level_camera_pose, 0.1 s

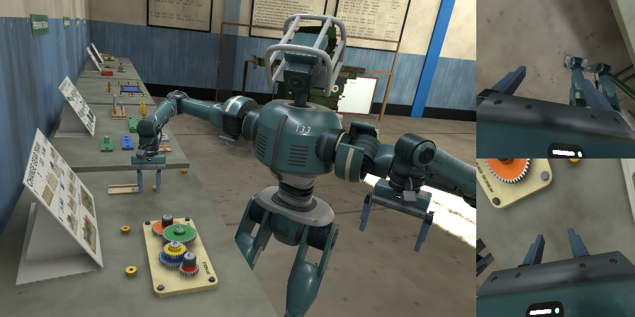R -253 529 1057, 8 98 -21, -98 3 -19, 46. L 392 399 676, 0 100 1, -83 0 56, 110. Base. Camera 607, 3 34 94, 100 -10 0
R437632514508598479402503481046 L598600419500600501417500556110 B500500500

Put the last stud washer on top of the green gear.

R430635526510596473402505480046 L598600419501600501417500556110
